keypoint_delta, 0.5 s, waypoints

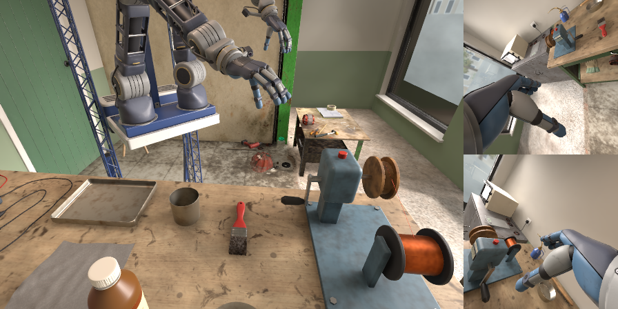R 83 162 503, 47 85 -23, 42 -44 -79, 81, tips 13 -10 103, 18 89 104, 3 90 105, -11 90 102. L 165 114 991, 0 100 0, -62 0 79, 81, tips 13 10 103, 18 -89 104, 3 -89 105, -11 -90 102. Camera 484, -1 51 86, 100 1 0

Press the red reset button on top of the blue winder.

R588527461537487483517467486t500500500 L500500500
